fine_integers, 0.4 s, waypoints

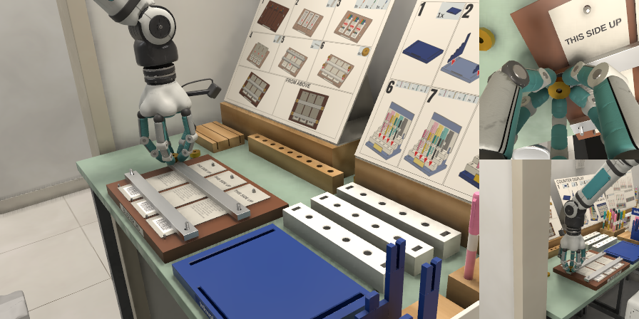R 512 5 50, 1 -1 -100, -97 -24 0, 22, tips 0 -19 146, 18 -6 146, 12 16 147, -11 16 147, -19 -6 147. Base. Camera 205 -822 392, 45 81 -39, 85 -52 -9
51205,510,5020,24741,-19318,146,2237,0,-1891,14610,1844,-571,14641,1164,1568,14713,-1105,1559,14700,-1899,-569,14709,0,0,0

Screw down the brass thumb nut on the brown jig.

51224,505,5261,24811,-19204,141,2814,0,-2203,14592,2152,-673,14625,1368,1769,14701,-1329,1762,14547,-2208,-672,14694,-1,1,0
